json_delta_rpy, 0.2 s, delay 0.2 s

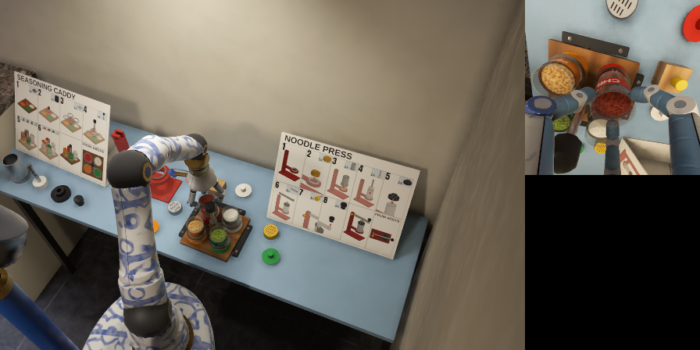R 519 -18 870, 0 0 -100, 84 -54 0, 48, tips 0 -32 146, 28 16 146, -27 16 146. Base. Camera -375 -389 2195, 60 12 -79, 14 -99 -5

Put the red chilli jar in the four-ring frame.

{"arm": {"position": {"x": -0.7, "y": -0.2, "z": -4.9}, "grip": 0.23}}
